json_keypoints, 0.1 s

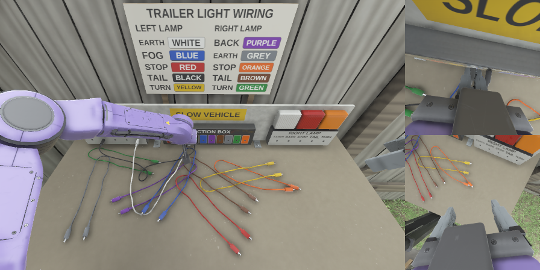R 374 -405 304, 32 20 -93, 54 -84 0, 80. L 625 73 60, 51 0 -86, 0 -100 0, 12. Base. Head 0 46. Camera 130 1 622, 69 1 -72, 1 -100 0
{"right": {"points": [336.0, -429.3, 415.3, 346.8, -363.0, 304.0, 401.2, -447.0, 304.2]}, "left": {"points": [563.0, 73.7, 163.2, 624.5, 57.5, 60.2, 624.5, 89.0, 60.1]}, "base": [0.0, 0.0, 0.000], "head": [0.008, 0.809]}

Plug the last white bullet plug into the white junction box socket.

{"right": {"points": [336.1, -429.6, 415.2, 346.9, -363.3, 303.9, 401.3, -447.3, 304.1]}, "left": {"points": [563.0, 73.6, 163.9, 624.9, 63.0, 61.1, 624.9, 83.0, 61.0]}, "base": [-0.2, 0.0, 0.000]}
